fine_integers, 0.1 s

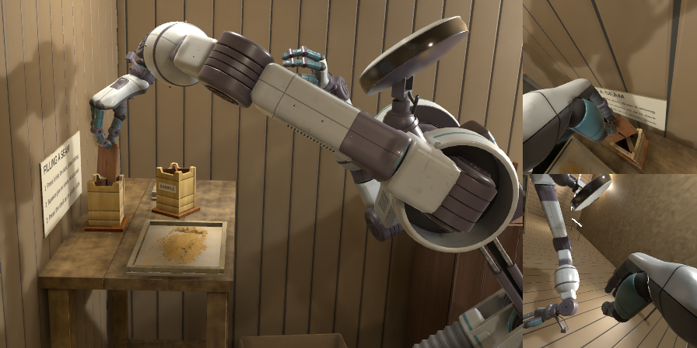R 425 -441 1249, 91 40 13, -38 63 68, 21, tips 22 37 153, 30 78 155, 6 79 155. L 862 -155 1081, 13 -8 -99, -62 -79 -2, 0, tips 22 -47 153, 30 -64 154, 7 -66 154. Base. Camera 446 1395 1444, 2 -96 -27, -100 -3 4
42483,-44119,124924,2520,14877,9504,2055,2161,3738,15279,2970,7810,15466,567,7854,15474,86181,-15511,108147,29304,-10133,2292,0,2152,-4706,15318,2998,-6422,15446,686,-6626,15441,0,0,0

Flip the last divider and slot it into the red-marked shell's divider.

42512,-44200,124874,2526,14877,9510,2071,2162,3751,15279,2967,7802,15467,565,7845,15476,86754,-16037,107765,29594,-10306,1281,0,2836,-8203,13718,2897,-4172,14343,698,-5525,14893,-3,-11,-3
